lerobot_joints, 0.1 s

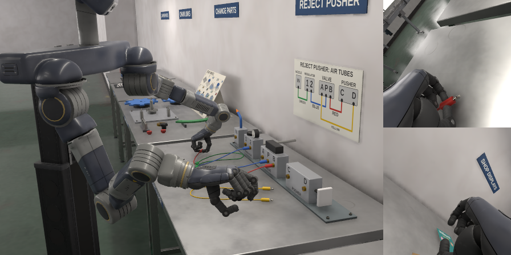R joints -7 26 36 104 33 -68 -53, 591 -280 228, 61 0 -79, 75 31 58, 14, tips 17 26 106, 17 67 107, 6 44 75, -10 40 66, -22 39 59. L joints 97 75 -113 54 68 -92 144, 128 673 5, 0 0 -100, 100 -1 0, 0, tips 18 -36 105, 19 -57 107, 7 -44 65, -10 -41 57, -21 -41 53. Torso joints 651. Base. Camera 802 -1098 631, -36 90 -25, 93 36 -4
{"right_j1.pos": -7.0, "right_j2.pos": 25.9, "right_j3.pos": 36.5, "right_j4.pos": 104.1, "right_j5.pos": 32.7, "right_j6.pos": -68.2, "right_j7.pos": -53.3, "right_grip.pos": 15, "right_thumb_x.pos": 16.8, "right_thumb_y.pos": 26.3, "right_thumb_z.pos": 106.4, "right_index_x.pos": 17.2, "right_index_y.pos": 67.5, "right_index_z.pos": 107.4, "right_middle_x.pos": 6.2, "right_middle_y.pos": 43.5, "right_middle_z.pos": 74.5, "right_ring_x.pos": -10.0, "right_ring_y.pos": 40.1, "right_ring_z.pos": 66.2, "right_little_x.pos": -21.7, "right_little_y.pos": 39.0, "right_little_z.pos": 59.3, "left_j1.pos": 97.4, "left_j2.pos": 75.1, "left_j3.pos": -113.1, "left_j4.pos": 53.8, "left_j5.pos": 67.8, "left_j6.pos": -91.9, "left_j7.pos": 144.0, "left_grip.pos": 0, "left_thumb_x.pos": 17.6, "left_thumb_y.pos": -36.2, "left_thumb_z.pos": 104.7, "left_index_x.pos": 18.7, "left_index_y.pos": -56.8, "left_index_z.pos": 106.9, "left_middle_x.pos": 6.7, "left_middle_y.pos": -43.5, "left_middle_z.pos": 64.7, "left_ring_x.pos": -9.6, "left_ring_y.pos": -40.9, "left_ring_z.pos": 57.4, "left_little_x.pos": -21.4, "left_little_y.pos": -40.8, "left_little_z.pos": 52.6, "t1.pos": 651.0, "forward.pos": 0.0, "left.pos": 0.0, "turn_left.pos": 0.0}

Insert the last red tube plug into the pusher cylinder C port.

{"right_j1.pos": -6.9, "right_j2.pos": 25.9, "right_j3.pos": 36.5, "right_j4.pos": 104.1, "right_j5.pos": 32.8, "right_j6.pos": -68.2, "right_j7.pos": -53.4, "right_grip.pos": 15, "right_thumb_x.pos": 16.9, "right_thumb_y.pos": 26.5, "right_thumb_z.pos": 105.8, "right_index_x.pos": 16.7, "right_index_y.pos": 67.5, "right_index_z.pos": 107.3, "right_middle_x.pos": 6.2, "right_middle_y.pos": 43.7, "right_middle_z.pos": 74.9, "right_ring_x.pos": -9.7, "right_ring_y.pos": 40.4, "right_ring_z.pos": 66.0, "right_little_x.pos": -21.4, "right_little_y.pos": 38.9, "right_little_z.pos": 59.6, "left_j1.pos": 99.7, "left_j2.pos": 77.5, "left_j3.pos": -111.9, "left_j4.pos": 63.9, "left_j5.pos": 68.7, "left_j6.pos": -93.8, "left_j7.pos": 145.9, "left_grip.pos": 1, "left_thumb_x.pos": 21.0, "left_thumb_y.pos": -58.3, "left_thumb_z.pos": 90.1, "left_index_x.pos": 23.7, "left_index_y.pos": -34.8, "left_index_z.pos": 90.8, "left_middle_x.pos": 6.7, "left_middle_y.pos": -43.5, "left_middle_z.pos": 63.0, "left_ring_x.pos": -10.1, "left_ring_y.pos": -41.5, "left_ring_z.pos": 56.5, "left_little_x.pos": -21.0, "left_little_y.pos": -40.6, "left_little_z.pos": 51.4, "t1.pos": 651.2, "forward.pos": 0.0, "left.pos": 0.1, "turn_left.pos": 0.0}
